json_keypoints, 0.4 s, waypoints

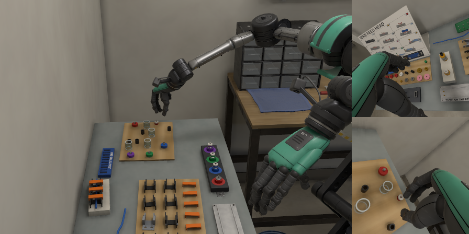R 429 -656 78, 2 0 -100, 23 -97 0, 19, tips 15 30 125, 24 63 125, 6 64 125, -10 40 66, -21 39 60. L 564 191 322, 0 0 -100, -100 0 0, 96, tips 15 12 123, 21 -106 124, 4 -106 125, -13 -107 122, -28 -104 102. Base. Camera 1029 693 827, -39 -79 -47, -90 44 0
{"right": {"points": [427.2, -655.7, 197.6, 424.6, -637.1, 77.5, 433.6, -674.7, 77.7], "thumb": [14.6, 29.9, 124.7], "index": [23.9, 63.5, 125.4], "middle": [6.3, 63.7, 125.0], "ring": [-9.6, 40.2, 66.1], "little": [-21.0, 39.1, 59.5]}, "left": {"points": [564.4, 191.7, 441.6, 506.3, 191.4, 321.6, 622.3, 191.4, 321.5], "thumb": [15.1, 12.0, 123.1], "index": [21.1, -105.7, 124.2], "middle": [4.0, -106.2, 125.3], "ring": [-12.5, -106.9, 121.5], "little": [-28.1, -104.4, 102.2]}, "base": [0.0, 0.0, 0.000]}

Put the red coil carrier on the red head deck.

{"right": {"points": [431.2, -688.7, 175.4, 428.7, -670.4, 55.3, 437.7, -708.4, 55.6], "thumb": [14.7, 29.1, 124.7], "index": [23.9, 64.0, 125.4], "ring": [-9.7, 40.5, 65.4], "little": [-21.6, 40.1, 58.1]}, "left": {"points": [564.4, 191.5, 441.4, 506.4, 191.5, 321.5, 622.4, 191.5, 321.4]}, "base": [-0.1, 0.2, 0.000]}
